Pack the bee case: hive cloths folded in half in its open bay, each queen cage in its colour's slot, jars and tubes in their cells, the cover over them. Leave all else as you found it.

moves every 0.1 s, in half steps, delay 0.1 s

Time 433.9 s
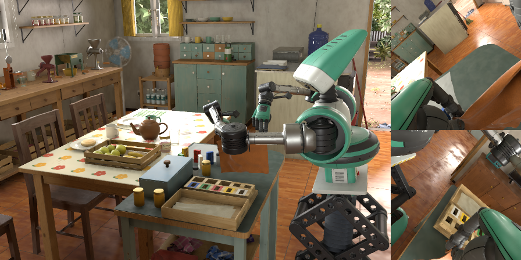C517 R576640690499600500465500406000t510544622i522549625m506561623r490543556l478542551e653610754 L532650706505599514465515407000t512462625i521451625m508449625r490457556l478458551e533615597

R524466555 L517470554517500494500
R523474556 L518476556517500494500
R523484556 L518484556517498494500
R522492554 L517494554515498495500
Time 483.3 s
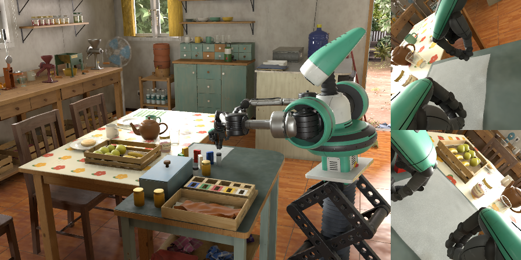C517 R541681798500600500401500515000t515542625i524551625m506550625r490540561l479539555e644623769 L528681764500600500525500403000t515458624i524449625m506450625r490459559l478460554e541620657

Rl500501500 Ll500500501
Ll500500501
R497500499t500504499 Lr500500501
hold
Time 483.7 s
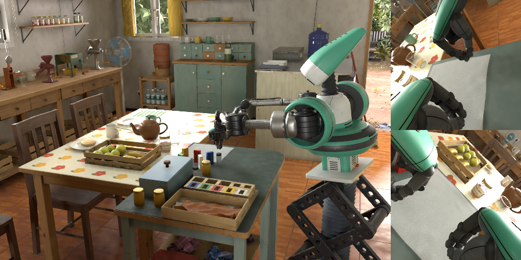C517 R541681797500600500401500515000t515542624i524551625m506550625r490541561l479540555e644623769 L528681764500600500525500403000t515458624i524449625m506450625r490459560l478460555e541620657

hold
hold
R501522497 L499522498
R501544497 L497544495
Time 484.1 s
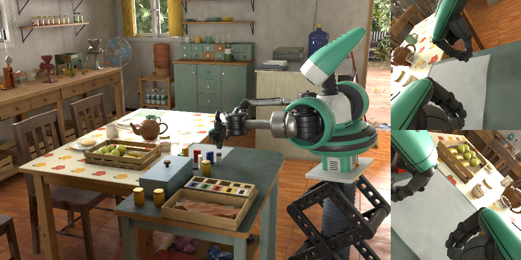C517 R541682797499600500401499515000t515542624i524551625m506550625r490541561l479540555e644624769 L528682764500600500525500403000t515458624i524449625m506450625r490459561l478460555e542620657

R502552499 L499552494
R501542502 L497544495e504514505
R502538499 L501536497
R501532497500500500500 L501532497
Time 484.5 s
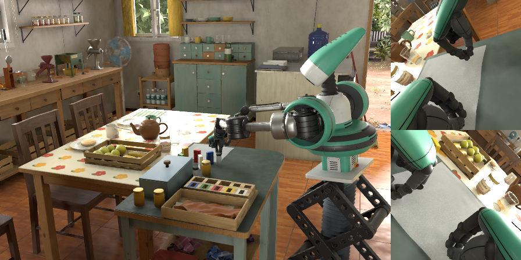C517 R541692797500600500401500515000t515542624i524551625m506550625r490541561l479540555e643628767 L527692763500600500524500403000t515458624i524449625m506450625r490459561l478460555e543624658

R502526499 L501526497
R502518499 L501520497
R510510497 L509510496
R519504493 L518508491t501493498i499503499m500503499
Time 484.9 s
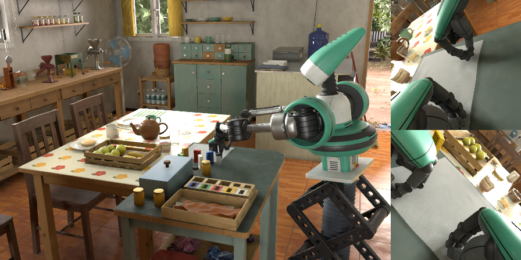C517 R542696797500600500401500515000t515542624i524551625m506550625r490541561l479540555e643630767 L528695763500600501525501403000t514457624i524450625m506450625r490459561l478460555e543626658

R529502491t501508498i499496499m500495498e535490517 L530508488t502486494i498507497m500507496
R538502486t502516494i498492497m499491496 L540508483497500499500t503479490i497510495m499510494r500499498l500499498
R543502484t502522490i497488495m499488494r499501498l500500498 L549506481i497510496r500499497
R546502484r500500497 L549506481
